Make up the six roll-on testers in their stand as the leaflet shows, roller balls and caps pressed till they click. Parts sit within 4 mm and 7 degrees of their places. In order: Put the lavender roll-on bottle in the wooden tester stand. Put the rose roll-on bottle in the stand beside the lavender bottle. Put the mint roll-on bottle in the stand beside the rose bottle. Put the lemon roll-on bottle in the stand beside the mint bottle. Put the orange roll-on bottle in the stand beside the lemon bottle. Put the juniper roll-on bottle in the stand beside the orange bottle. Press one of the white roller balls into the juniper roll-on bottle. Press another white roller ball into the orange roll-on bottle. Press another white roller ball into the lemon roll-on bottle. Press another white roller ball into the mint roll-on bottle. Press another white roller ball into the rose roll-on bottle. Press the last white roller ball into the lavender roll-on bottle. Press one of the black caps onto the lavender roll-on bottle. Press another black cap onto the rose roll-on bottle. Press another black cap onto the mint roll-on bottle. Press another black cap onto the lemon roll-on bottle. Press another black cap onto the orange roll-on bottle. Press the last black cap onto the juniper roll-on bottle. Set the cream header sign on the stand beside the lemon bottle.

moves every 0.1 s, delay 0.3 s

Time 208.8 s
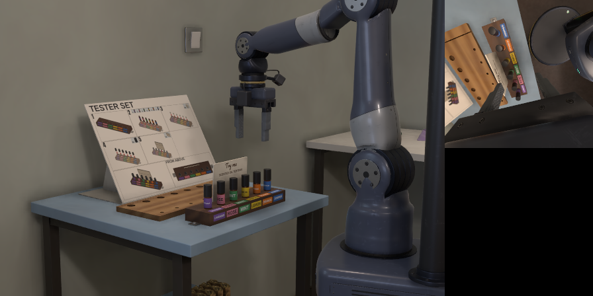C509 R523564654500600500577500436070e581479598

done
